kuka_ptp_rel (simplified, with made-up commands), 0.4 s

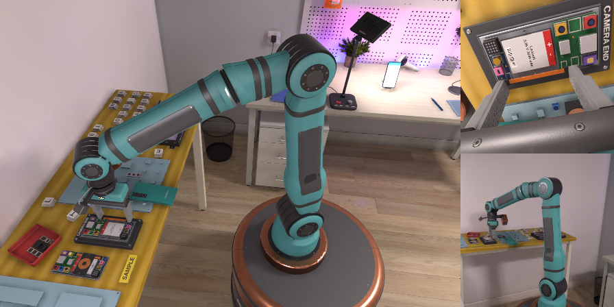R joints -33 3 110 0 67 112, 562 330 42, 0 0 -100, 98 19 0, 77. Camera 63 769 809, 24 -70 -67, -95 -32 0

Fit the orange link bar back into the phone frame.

PTP_REL {A1 -0.08, A2 0.09, A3 0.19, A4 -0.01, A5 -0.28, A6 0.08}
GRIP(74.5)
